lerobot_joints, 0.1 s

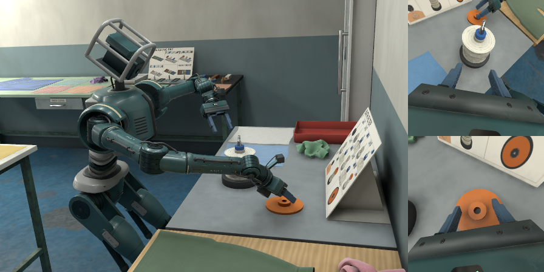R joints 83 35 -94 57 118 -42 -42, 688 -180 41, 45 54 -71, 76 -65 0, 70. L joints 93 65 -82 135 82 -55 24, 411 115 182, 45 -55 -70, -77 -63 0, 62. Torso joints 282. Base. Camera 823 -1546 712, -27 91 -31, 96 27 -6
{"right_j1.pos": 82.5, "right_j2.pos": 34.7, "right_j3.pos": -93.7, "right_j4.pos": 57.2, "right_j5.pos": 118.0, "right_j6.pos": -42.1, "right_j7.pos": -41.9, "right_grip.pos": 64, "left_j1.pos": 93.3, "left_j2.pos": 65.3, "left_j3.pos": -81.6, "left_j4.pos": 134.7, "left_j5.pos": 82.3, "left_j6.pos": -54.5, "left_j7.pos": 23.8, "left_grip.pos": 56, "t1.pos": 281.5, "forward.pos": 0.0, "left.pos": 0.0, "turn_left.pos": 0.0}

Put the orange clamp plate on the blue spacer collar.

{"right_j1.pos": 81.3, "right_j2.pos": 34.4, "right_j3.pos": -93.3, "right_j4.pos": 56.4, "right_j5.pos": 118.0, "right_j6.pos": -41.6, "right_j7.pos": -42.9, "right_grip.pos": 64, "left_j1.pos": 93.5, "left_j2.pos": 65.3, "left_j3.pos": -81.5, "left_j4.pos": 134.7, "left_j5.pos": 82.5, "left_j6.pos": -54.6, "left_j7.pos": 23.7, "left_grip.pos": 56, "t1.pos": 280.5, "forward.pos": -0.2, "left.pos": -0.1, "turn_left.pos": 0.0}
